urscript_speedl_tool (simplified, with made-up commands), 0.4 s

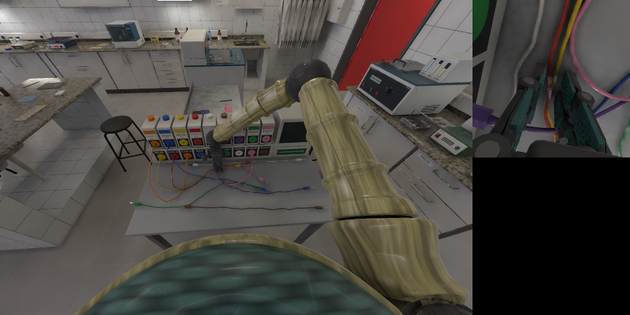R -111 753 607, 0 100 0, 20 0 -98, 22. Camera 777, 0 74 67, 100 0 0

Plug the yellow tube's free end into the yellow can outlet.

speedl(in_tool([0.056, 0.001, -0.111, -0.01, 0.00, 0.03]), a=5)
rq_move(155)
